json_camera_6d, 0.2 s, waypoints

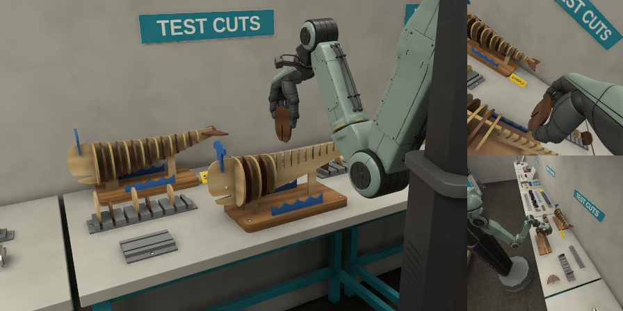R 142 -106 1123, 2 93 37, -34 -34 87, 64, tips 19 14 149, 27 105 150, 5 89 148, -16 93 145. Base. Camera 1307, -5 -95 -31
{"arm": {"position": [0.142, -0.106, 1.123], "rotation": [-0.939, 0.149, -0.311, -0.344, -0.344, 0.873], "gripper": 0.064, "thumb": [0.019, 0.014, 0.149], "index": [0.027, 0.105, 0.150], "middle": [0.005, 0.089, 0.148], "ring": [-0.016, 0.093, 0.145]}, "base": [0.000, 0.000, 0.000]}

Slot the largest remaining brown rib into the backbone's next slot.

{"arm": {"position": [0.118, -0.096, 1.089], "rotation": [-0.938, 0.147, -0.315, -0.347, -0.337, 0.875], "gripper": 0.049, "thumb": [0.023, 0.039, 0.146], "index": [0.026, 0.082, 0.148], "middle": [0.005, 0.088, 0.148], "ring": [-0.016, 0.093, 0.145]}, "base": [0.000, 0.000, 0.000]}
